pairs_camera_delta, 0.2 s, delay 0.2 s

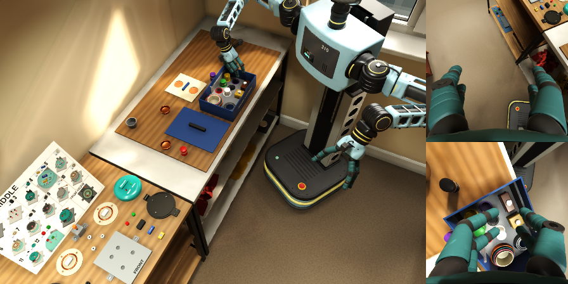R 108 -358 1683, 35 56 75, 54 54 -65, 32, tips 19 -4 129, 19 44 131, -19 43 131, -19 -3 127. L 393 96 1124, -44 77 47, -59 -64 50, 112, tips 19 66 131, 19 -66 131, -19 -66 131, -19 66 131. Base. Camera 1316, -7 -57 -82

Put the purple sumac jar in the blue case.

R: position x=-32 y=-10 z=+9 rotation rx=+7.7 ry=+15.5 rz=+10.3 grip=+1 thumb thumb_x=+0 thumb_y=+0 thumb_z=+0 index index_x=+0 index_y=+0 index_z=+0 middle middle_x=+0 middle_y=+0 middle_z=+0 ring ring_x=+0 ring_y=+0 ring_z=+0 | L: position x=+0 y=+0 z=+0
